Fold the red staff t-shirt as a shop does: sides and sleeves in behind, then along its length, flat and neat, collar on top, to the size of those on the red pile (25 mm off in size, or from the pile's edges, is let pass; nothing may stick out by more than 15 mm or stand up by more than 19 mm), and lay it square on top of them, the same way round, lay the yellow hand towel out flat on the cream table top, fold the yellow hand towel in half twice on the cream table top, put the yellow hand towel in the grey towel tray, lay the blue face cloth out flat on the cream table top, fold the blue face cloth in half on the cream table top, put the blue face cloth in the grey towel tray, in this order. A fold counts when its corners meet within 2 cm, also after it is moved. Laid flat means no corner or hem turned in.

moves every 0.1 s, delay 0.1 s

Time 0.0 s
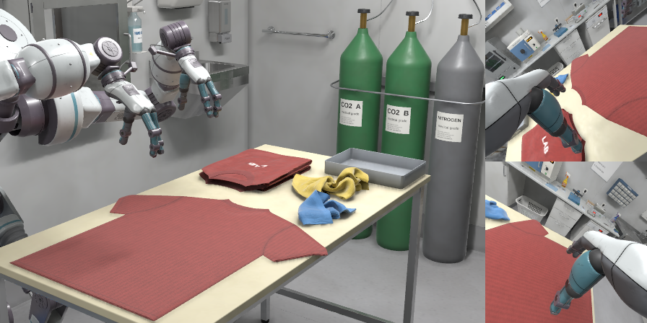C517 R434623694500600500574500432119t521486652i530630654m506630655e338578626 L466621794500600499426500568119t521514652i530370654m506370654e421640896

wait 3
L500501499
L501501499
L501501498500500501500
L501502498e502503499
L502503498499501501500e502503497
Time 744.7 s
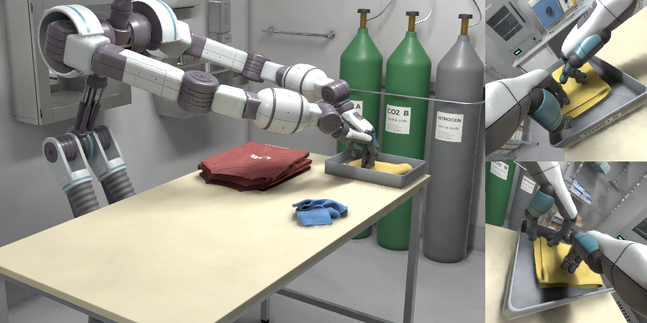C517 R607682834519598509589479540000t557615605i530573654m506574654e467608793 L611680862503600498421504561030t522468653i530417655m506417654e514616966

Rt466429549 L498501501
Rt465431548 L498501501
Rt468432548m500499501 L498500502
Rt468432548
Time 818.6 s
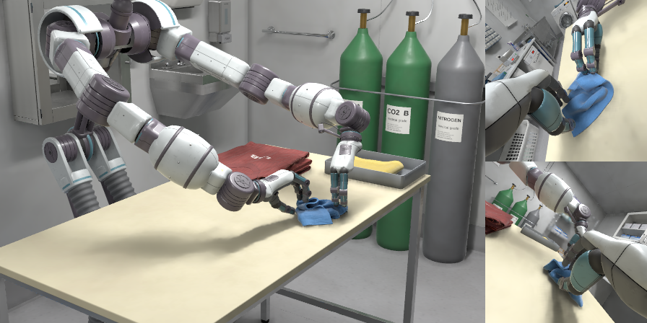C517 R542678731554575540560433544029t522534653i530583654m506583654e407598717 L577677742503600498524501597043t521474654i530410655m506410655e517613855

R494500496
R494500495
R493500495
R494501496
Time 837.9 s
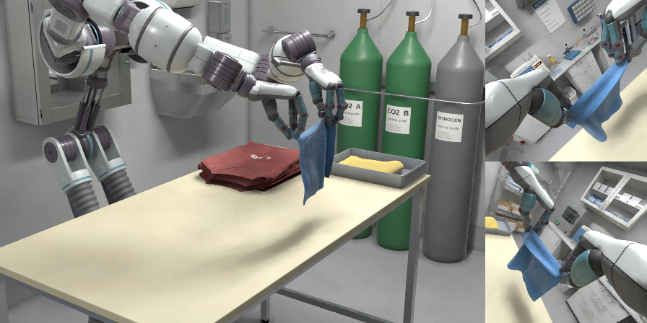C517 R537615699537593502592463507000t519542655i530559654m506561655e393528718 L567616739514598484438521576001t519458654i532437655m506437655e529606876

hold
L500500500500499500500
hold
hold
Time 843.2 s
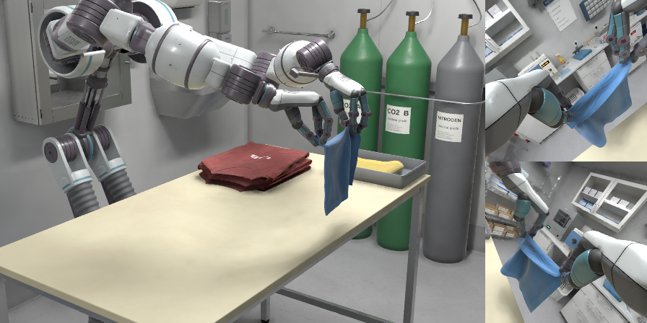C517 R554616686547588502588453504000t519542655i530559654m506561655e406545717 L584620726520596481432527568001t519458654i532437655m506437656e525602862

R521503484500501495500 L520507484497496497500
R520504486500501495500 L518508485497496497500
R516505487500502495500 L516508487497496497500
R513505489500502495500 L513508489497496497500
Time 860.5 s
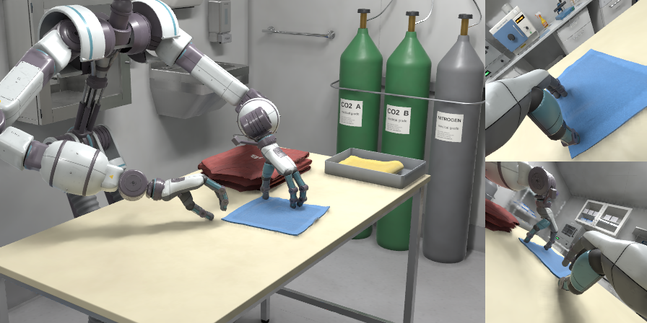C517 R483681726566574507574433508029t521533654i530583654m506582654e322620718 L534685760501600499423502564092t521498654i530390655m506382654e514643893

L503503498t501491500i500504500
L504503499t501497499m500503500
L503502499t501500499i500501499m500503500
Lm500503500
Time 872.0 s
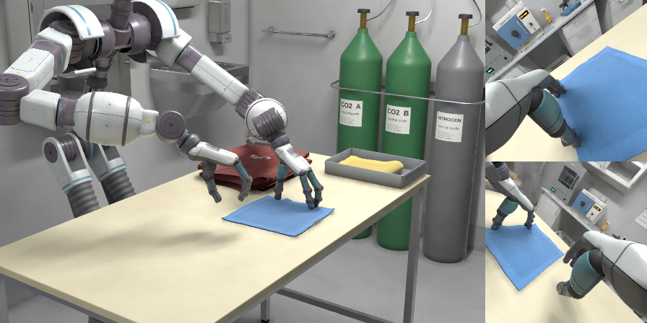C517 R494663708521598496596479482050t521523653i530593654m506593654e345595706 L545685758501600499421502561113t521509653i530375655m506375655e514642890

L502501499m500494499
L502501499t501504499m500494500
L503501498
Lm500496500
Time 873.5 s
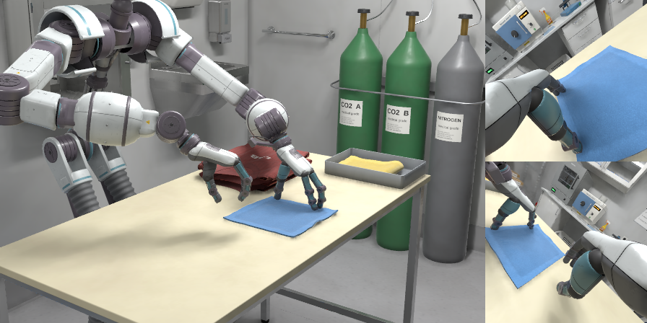C517 R494663708521598496596479482050t521523653i530593654m506593654e345595706 L546685757501600499421502561119t521514651i530371654m506368654e514642889

Lt501498501
Lt501497501m500501501
Lt501496501
Lt501496500m500502500
Lt500497500
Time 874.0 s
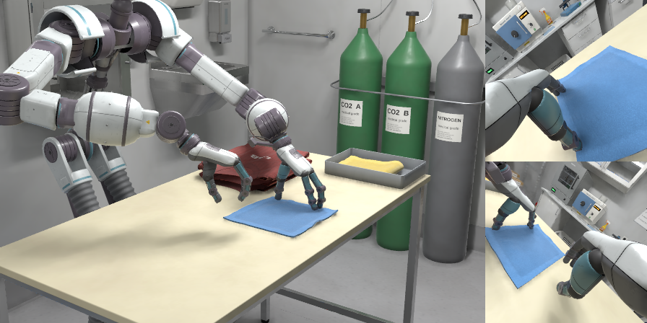C517 R494663708521598496596479482050t521523653i530593654m506593654e345595706 L546685757502600499421502561119t522511652i530371654m506369655e514642889

hold
hold
hold
hold
hold
hold
hold
hold
hold
Lm500499500
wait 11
R501500500500501501500t500501500 L500495500t500489503i500504501m500503500
R503501501t501505500i500498500m500499500 L500489500t499486502i500507501m500507500
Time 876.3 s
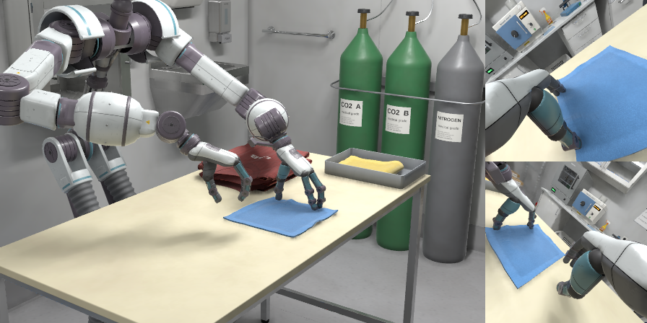C517 R494664708521598496596479482050t521523653i530593654m506593654e345595706 L546685758501600499421502561118t522509652i530372654m506370655e514642889

R505501501500502501500t500502500i500499500 L501483500t499486501i500509500m500510500
R505501501500503501500t500503500i500499500 L501482500t500490500i500505499m500510500e506491499
R507501502500504501500t500499500m500499500 L501486499t500492500i500503498m500510500
R509502503501505502500m500499500 L501491499t500492500i500504499m500510500
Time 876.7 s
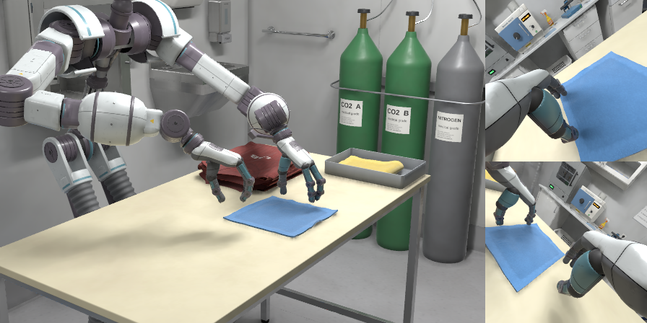C517 R496664708519598496596481479046t521526653i530592654m506593654e347596706 L546678757502600499421502561089t522492654i530384655m506381654e516639889

R510503504501506502500 L501494499t500492500i500507500m500511500
R511502503501506502500 L502493499t500492500i500509500m500511500
R512503504501506503500e518502500 L501492499500499500500t500492500i500510500m500511500
R513502504500506503500 L501491500t500493500i500510500m500511500
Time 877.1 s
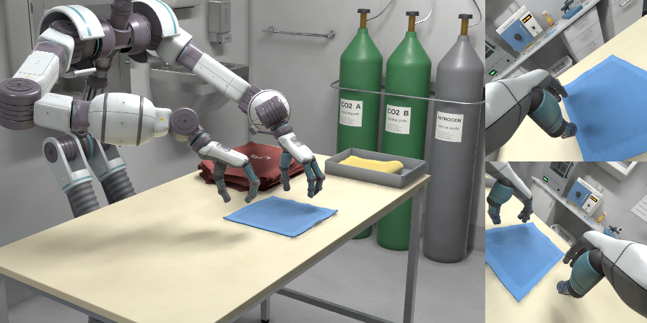C517 R501665710515599497594485469046t521525653i530591654m506592654e355599706 L547675757502600499420502560065t521481654i530394655m506397655e517638888

R514502504500507503500 L502491500t500494500i500510500m500511500
R513503504501507503500 L502492500500499500500t500499500i500511500m500505500
R514503504501507503500 L502492499t500498500i500505500m500504500
R514503504501507503500 L502492499500499500500i500504500
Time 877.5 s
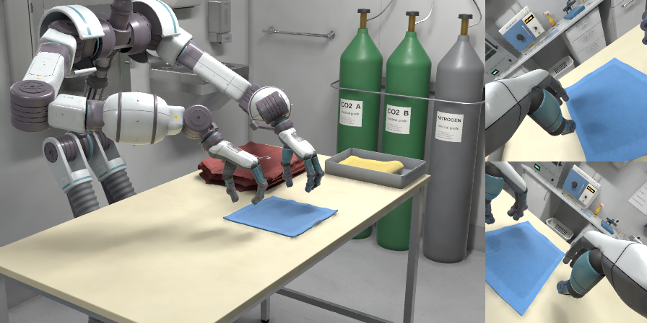C517 R506666712510599497591489460046t521525653i530591654m506592654e361600706 L547671757502600499420502559050t522477654i530406655m506406655e517637888

R514503505501507503500 L502493499t500495499i500504499m500503499
R513503504501507503500 L501495499t500499500i500502500m500501500
R512502504500506502500 Lt500501500
R512502504500506502500
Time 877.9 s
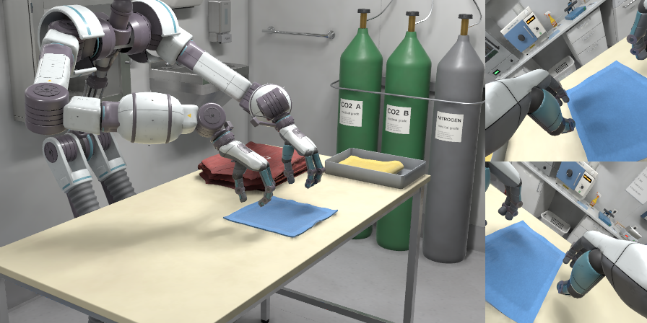C517 R511667714506600498587494451046t521525653i530591654m506592654e371602708 L548669757502600499419502559044t521474653i530409655m506409654e518635887

R510502503501506502500 L500500501
R509502503501505502500
R508502502500504502500
R507502502500503502500e512498502
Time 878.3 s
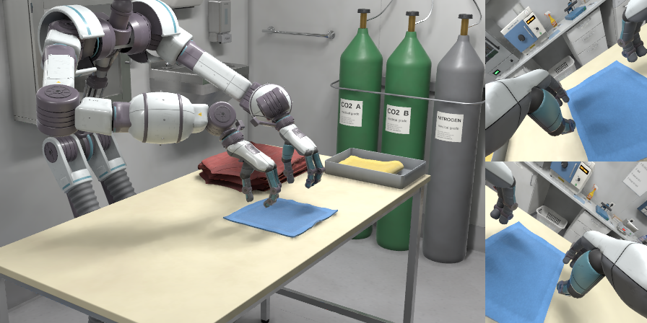C517 R516668715502600499583497444046t521525653i530591654m506592654e378604709 L548669757502600499419502559046t521475653i530409655m506409654e518635887

R504501501500502501500
R503500501500501500500
hold
hold
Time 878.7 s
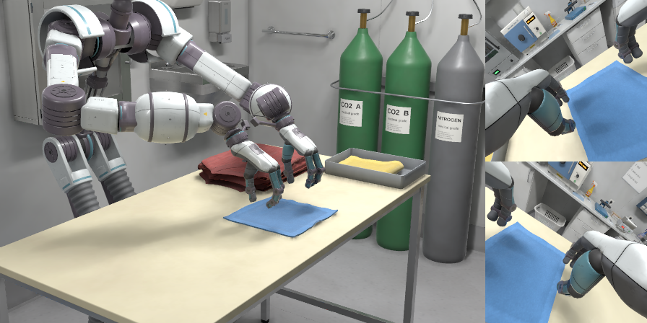C517 R517669715501600499581498442046t521525653i530591654m506592654e381603710 L548669757502600499419502559046t521475653i530409655m506409654e518635887

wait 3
R500504500 L500504499500499500500
R500509500 L500508499
R500513500501500500500 L500513499500499501500
R500515501 L502514499
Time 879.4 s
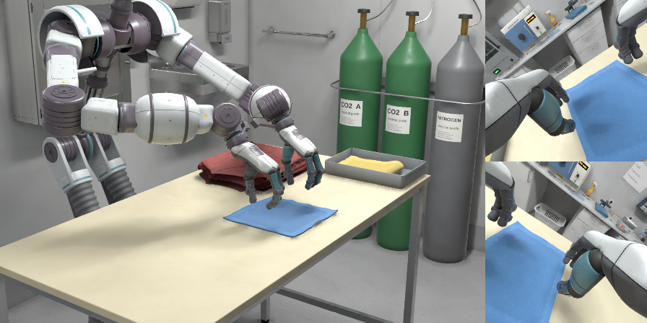C517 R517671715501600499581498442046t521525653i530591654m506592654e382605710 L548671757501600499419502558046t521475653i530409655m506409654e517637887

R500517501 L502516499
R501518501 L501517499e498503501
R501516501 L500517499e499503501
R500516501 L501515499
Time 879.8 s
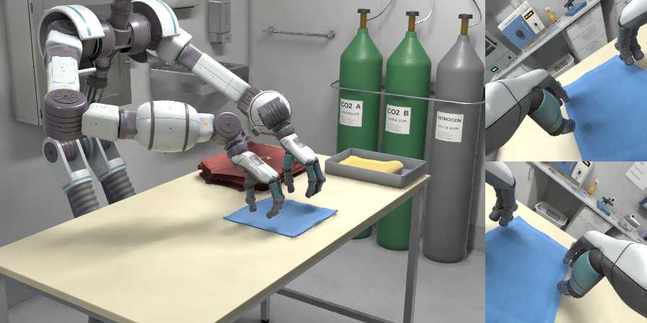C517 R518678716501600500581499442046t521525653i530591654m506592654e382608711 L548677756501600499418501558046t521475653i530409655m506409654e516638887

R500514501e501504501 L501514499
R500510501e502501501 L501509499
L500505499
R500502501
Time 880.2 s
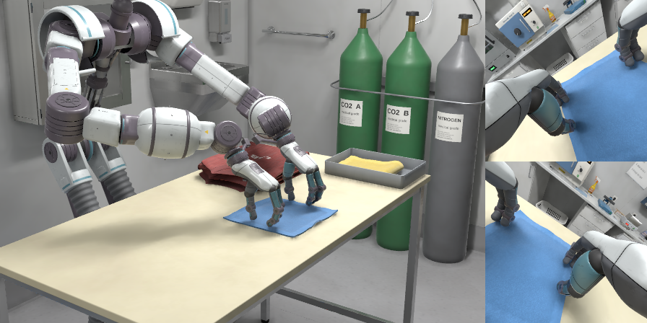C517 R518683716501600499581499442046t521525653i530591654m506592654e383610712 L549683756501600499418501558046t521475653i530409655m506409654e515640887

hold
hold
hold
R500501499 L500501500
L500502500
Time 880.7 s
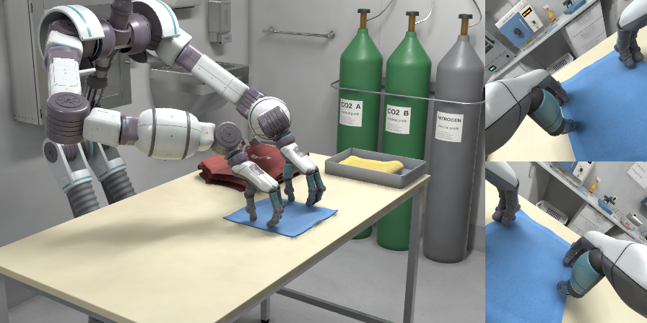C517 R518684716501600499581499442046t521525653i530591654m506592654e383610712 L549683755501600499418501558046t521475653i530409655m506409654e515640886

R500502500 L500503500
L500504500
R500501500 L500504500
R500501500 L500503500
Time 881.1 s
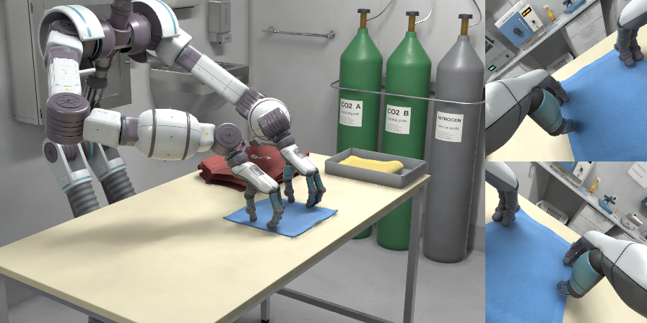C517 R518685716501600500581499442046t521525653i530591654m506592654e383610712 L549685755501600499418501558046t521475653i530409655m506409654e514640887

R500502500 L500504500
hold
R500502499
L500504500i501500499
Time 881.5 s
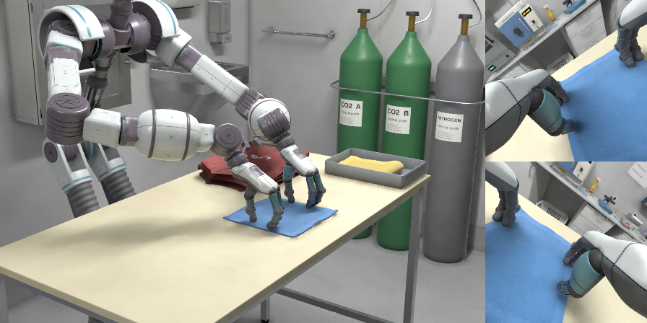C517 R518685716501600499581499442046t521525653i530591654m506592654e383610712 L549685755501600499418501558046t521475653i530409655m506409654e514641886

R501502500
R501502500
hold
R500502499 Lm499500500
Lt500499499
hold
Rt500501500i500499500m500499500 Lt500498500i499500501m500502500
Rt500504500i500496500m500495500 Lt500496500i499503500m501505500
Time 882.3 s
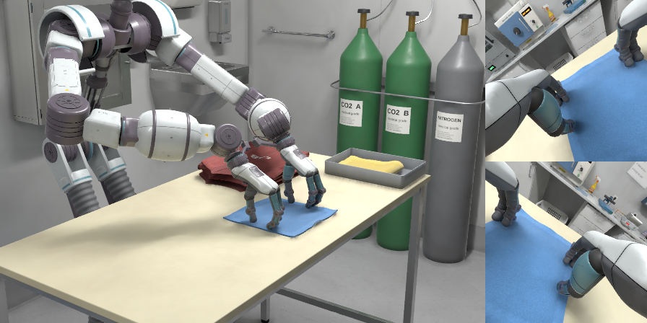C517 R518685716501600499581499442046t521525653i530591654m506592654e383611712 L549685755501600499418501558046t521475653i530409654m505409654e514641886

R500503500 Li500504500
Rt500504500i500496500m500496500 Lt500496500i500505500m500505500
Rt500504500i500496500m500496500 L501505500t500496500m500504500
R500503499i500496500m500496500 Li500504500m500504500
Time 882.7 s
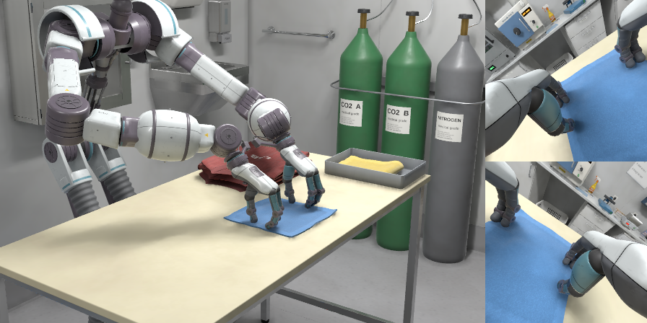C517 R518685716501600499581499442039t521528653i530588654m506587654e383611712 L549685755501600499418501558039t521473653i530412654m506414654e514641886

R500504499t500504500i500496500m500496500 Lt500496500i500505500m500504500
Rt500504500i500496500m500496500 Lt500496500m500504500
Rt500504500i500496500m500496500 L500504500t500496500i500504500m500504500
Rt500504500i500496500m500496500 Lt500495500i500505500m500504500
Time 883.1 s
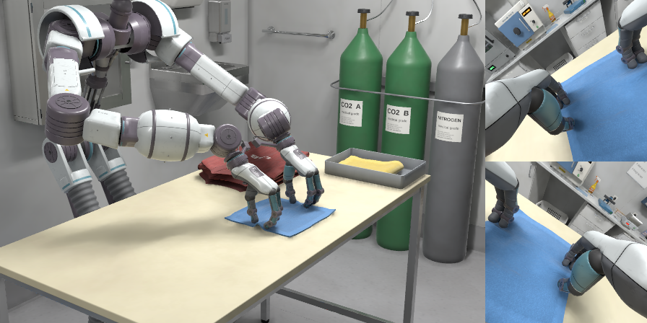C517 R518685716501600499581499442031t521531653i530583654m506582654e383611712 L549685755501600499418501558031t521470653i530417655m506419654e514641886

Rt500505500i500496500m500496500 L500505500m500504500
Rt500505500i500496500m500496500 Lt501495500i500505500m500504500
Rt500505500i500495500m500496500 Lt501495500i500505500m500504500
Rt500505500i500495500m500496500 Lt501495500i500505500m500504500
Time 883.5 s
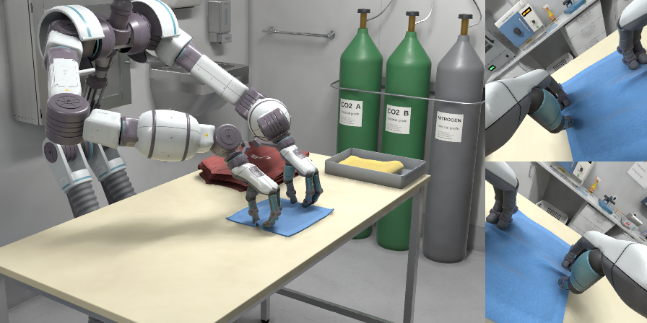C517 R518685716501600499581499442022t521536653i530578655m506577654e383611712 L549685756501600499418501558022t521466653i530422655m506424654e514641886

Rt500505500i500495500m500496501 Lt500495500i500505500m500504500
Rt500505500i500495500m500496501 Lt500495500i500505500m500504500
Rt500505500i500495500m500495500 Lt500494500i500505500m500504501
Rt500506500i500494500m500494500 Lt500494500i500505500m500504501
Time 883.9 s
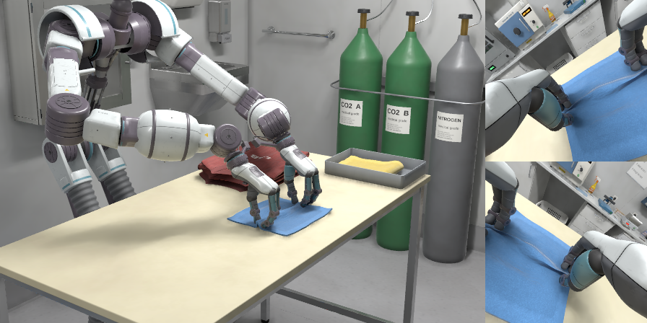C517 R518685716501600499581498442011t521541654i530573655m506572655e383611712 L549685755501600499418501558012t521461653i530428655m506429654e514641886

Rt500506500i500494500m500494500 L501505500t500494500i500506500m500505500
Rt500507499i500493499m500494499 Lt500498500i500507500m500506500
Rt500502499i500492499m500498499 Lt500498499i500508499m500506500
Rt500507498i500495498m500497498 L500505500i500502499m500505500
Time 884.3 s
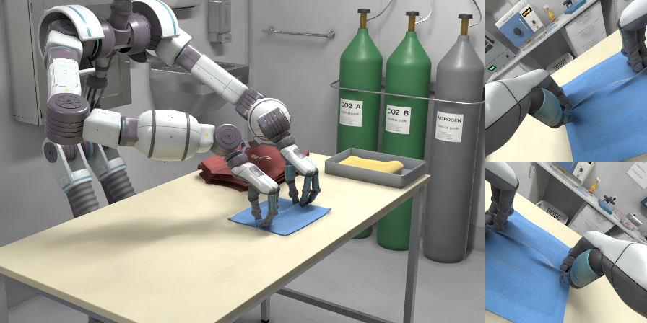C517 R518685716502600499581498442004t521543654i530568656m506568656e383611712 L549685755501600499418502558005t522459654i530433656m506434655e514641886

R500504500t501513497i499492497m501495498 Lt500488497i500506498m500501499
R500504500t502520494i499489495m501493497 Lt501480495i499509497m500502498
Rt502523493i499489495m501492497 Lt502475493i499511495m500503497
Ri500489495m500491497
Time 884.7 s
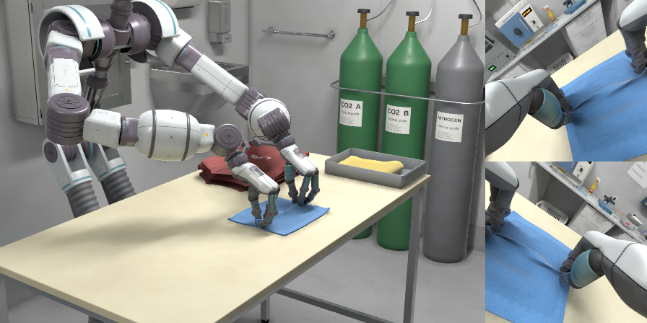C517 R518685716501600499581498442002t521543654i529564655m506567655e383611712 L549685755501600499418502558001t522459654i530437655m506437654e514641886

Ri500489495
Rt502523493i500488495 Lm501505498
Rm501492496
Rt502524492
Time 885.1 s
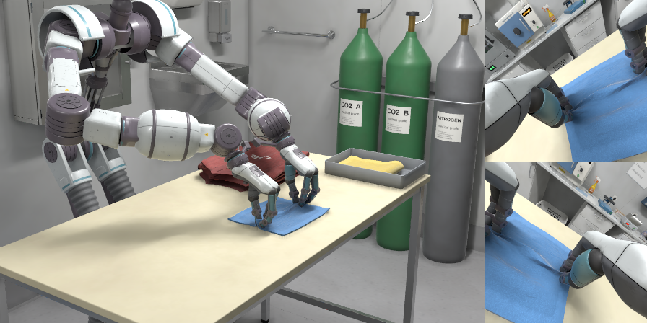C517 R518685716501600499581498442001t521543655i530563655m505566655e383611712 L549685755501600499418501558001t522457654i529435655m506437654e514641886

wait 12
L501506500
hold
L501505501
hold
hold
hold
R500503499 L501504500
R500501499 L501502500
R500498499 L501499500500500499500
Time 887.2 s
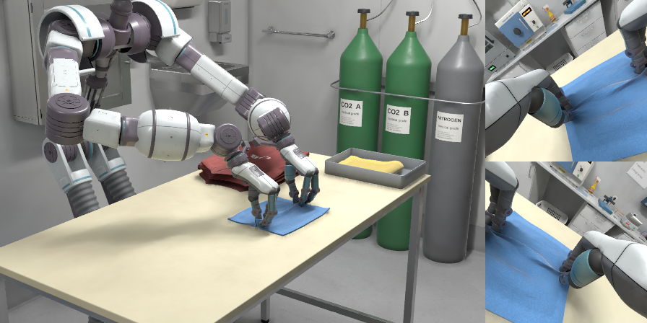C517 R518685716501600499581499442001t522543655i531563655m506565655e383611712 L549685755501600499418501558001t522457654i529435655m506437654e514641886

R500495499499500500500 L500496500
R500492500499500499500 L500493500500501499500
R501489500 L500490500
R501488500 L500488500500500499500
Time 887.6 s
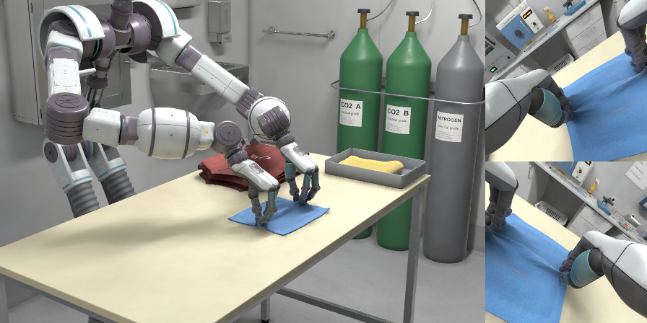C517 R518682716502600498581497441000t522543654i531563655m506564654e382610712 L549682755502600499419502558000t522457654i529435655m506437654e514640887

R501489500499500499500 L500488500499500499500
R500488499 L501488500499500498500
R500487498498500498500 L501487499499500498500
R501484497498500497500 L501484497498500497500
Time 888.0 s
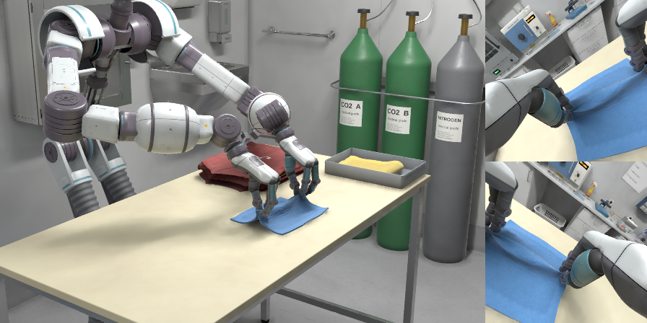C517 R518676715504600497581496441000t522543654i531563655m506564654e382608711 L549677755504600498419505558000t522456654i529435655m506436654e515639887

R501483497498500497500e496492497 L500483497497500496500
R502480495497500496500e495492496 L501481497497500495500
R503480494496500495500e494494497 L502480496497500495500e505494501
R503482494496500494500 L502482494496500495500e504494501
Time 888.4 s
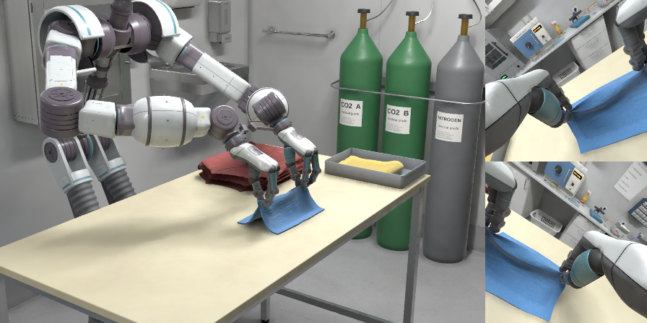C517 R519668713509599493580488442000t522543654i531563655m506564654e380606710 L550669754511599493419513558000t522456654i529434655m506436654e516637887

R503481493496500494500 L503481493496500494500
R502486493496499495500 L501486494496500495500
R503488493496499495500 L502488493496500495500
R505490492496500495500 L504490492496500495500
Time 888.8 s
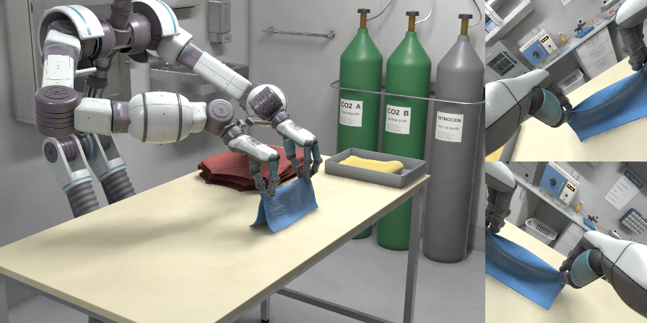C517 R521661710518598487579478443000t522543654i531563655m506563654e377604709 L551661751518598487421522557000t522456654i529434656m506436655e518636887

R506491490496500495500 L505491490496500495500
R507492487496500494500 L506492488496500494500
R508491484496500494500 L507492485496501494500
R509492483496500494500 L508492483496501494500
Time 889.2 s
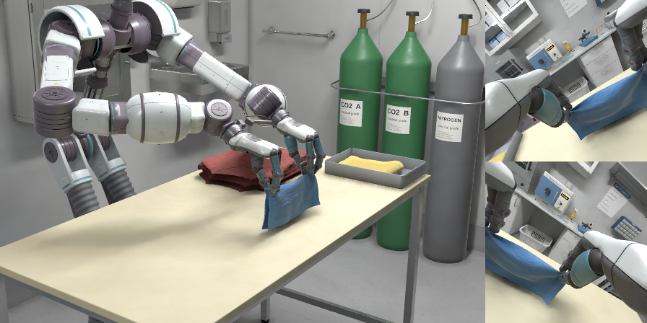C517 R524657705525595481577469445000t522543654i531563655m506563654e376605709 L554657746526595482423532555000t522455654i529434656m506436655e517636885

R510493482495500493500e500501500 L509492481495500494500
R510494480495500493500 L510494481495500494500e498498488
R510493480495500494500 L511494480495500493500e498497488
R511494480496500494500 L511493480495500493500e497498487
